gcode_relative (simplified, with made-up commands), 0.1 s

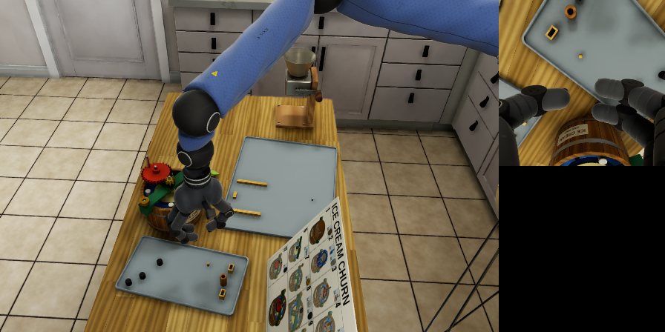R 824 -19 108, 1 1 -100, 83 56 2, 25, tips 0 -25 159, 15 23 160, -15 23 160. Base. Camera 581 627 947, 14 -73 -67, -98 -20 1

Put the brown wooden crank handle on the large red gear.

G91 G1 X-16.9 Y15.5 Z-10.8 A-0.1 B0.2 C-2.6 S25.0
